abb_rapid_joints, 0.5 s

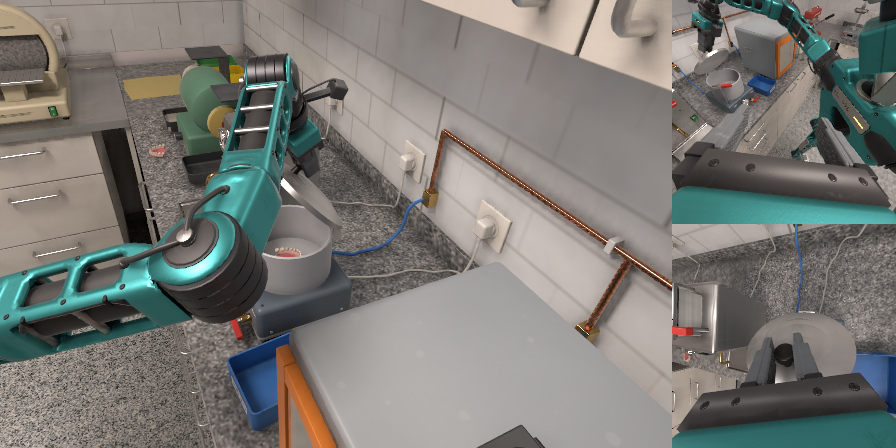R joints -41 114 59 86 -83 76 52, 531 -433 321, 51 -3 -86, -49 -83 -26, 27. L joints 76 36 -23 110 -50 89 -24, 311 82 434, -24 -86 -45, -94 32 -12, 94. Torso joints 228. Camera -110 -690 706, 77 23 -60, 33 -94 6
T_ROB_R: MoveAbsJ [-41.0,114.4,58.6,86.4,-83.3,76.4,51.8], vmax, fine, tool0;
T_ROB_R: g_MoveTo 27.0;
T_ROB_L: MoveAbsJ [76.5,36.1,-23.4,109.6,-50.2,89.4,-24.2], vmax, fine, tool0;
T_ROB_L: g_MoveTo 94.0;
Set_torso [228.1];

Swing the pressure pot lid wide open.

T_ROB_R: MoveAbsJ [-51.4,126.2,62.0,54.0,-73.2,75.7,41.9], vmax, fine, tool0;
T_ROB_R: g_MoveTo 21.6;
T_ROB_L: MoveAbsJ [76.7,35.9,-23.6,109.3,-50.2,89.5,-24.2], vmax, fine, tool0;
Set_torso [227.2];
